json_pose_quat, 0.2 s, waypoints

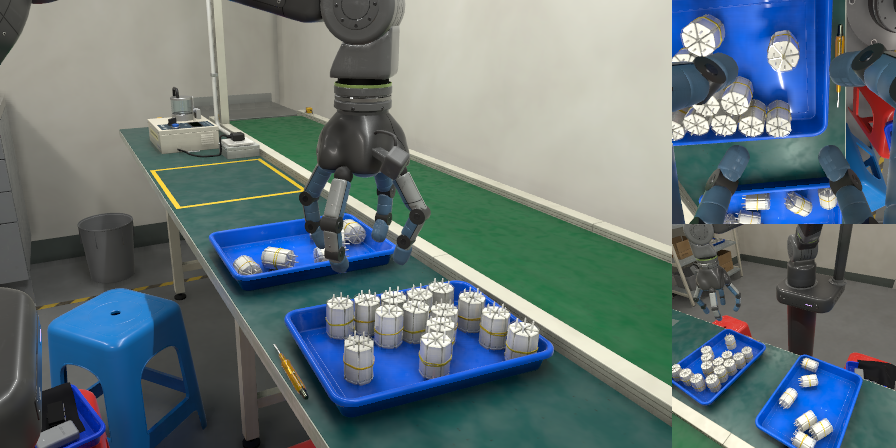R 493 -84 181, 0 0 -100, -58 81 0, 80, tips 0 -48 147, 48 0 147, 0 48 147, -48 0 146. Camera 208 -613 427, 41 85 -35, 90 -43 0
{"arm": {"position": [0.493, -0.084, 0.181], "rotation": [0.001, 0.306, -0.952, 0.001], "gripper": 0.080, "thumb": [0.000, -0.048, 0.147], "index": [0.048, 0.000, 0.147], "middle": [0.000, 0.048, 0.147], "ring": [-0.048, 0.000, 0.146]}}

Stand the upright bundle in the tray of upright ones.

{"done": true}
